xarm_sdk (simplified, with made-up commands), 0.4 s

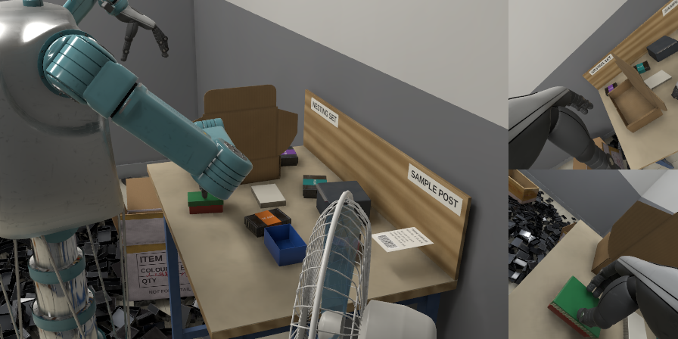R 404 3 59, 0 0 -100, 48 88 0, 31, tips 15 24 125, 21 70 126, 4 70 126. L 383 273 373, 0 0 -100, -99 14 0, 96, tips 15 12 123, 21 -106 124, 4 -106 125. Base. Camera -270 -1186 713, 53 75 -40, 82 -58 0
right.set_servo_cartesian([403.6, 3.0, 59.0, -180.0, -0.2, 151.5])
right.set_gripper_position(274)
right.move_thumb(15.3, 23.9, 124.5)
right.move_index(21.0, 70.1, 125.8)
right.move_middle(4.2, 69.6, 125.7)
left.set_servo_cartesian([383.5, 272.9, 372.8, 179.9, -0.1, -98.1])
left.set_gripper_position(850)
left.move_thumb(15.2, 12.0, 123.1)
left.move_index(21.2, -105.7, 124.2)
left.move_middle(4.1, -106.2, 125.3)
base.move(0.0, 0.0, 0.0)

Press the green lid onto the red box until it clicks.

right.set_servo_cartesian([403.7, 3.0, 52.6, -180.0, -0.2, 151.5])
right.set_gripper_position(234)
right.move_thumb(15.3, 26.5, 124.0)
right.move_index(21.0, 67.7, 125.8)
right.move_middle(4.2, 68.1, 124.8)
